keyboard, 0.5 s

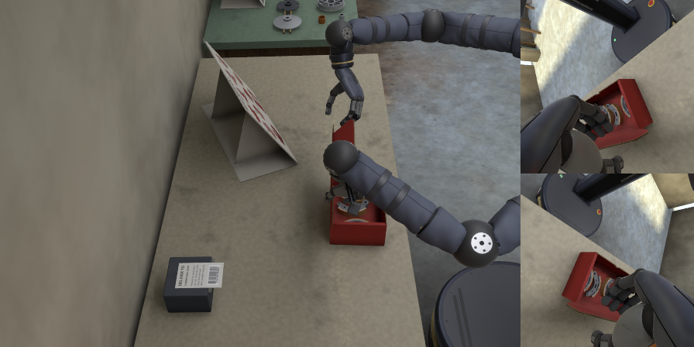R 145 1018 1284, -50 83 -24, 81 34 -48, 36, tips 15 21 124, 21 72 125, 4 71 125, -13 72 122, -27 74 109. L 117 1017 970, -45 83 32, -88 -35 -33, 35, tips 15 -22 125, 21 -72 125, 4 -72 125, -13 -72 122, -28 -74 109. Base. Camera 1251, -5 69 72, 100 7 0

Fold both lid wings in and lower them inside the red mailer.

R> a2 f41 s11 x17 thumb 0 5 0 index 0 -5 0 middle 0 -6 1 ring 0 -6 0 little 0 -5 0 L> a3 f41 w11 x17 thumb 0 -3 -1 index 0 7 0 middle 0 5 0 ring 0 8 -1 little 0 6 0
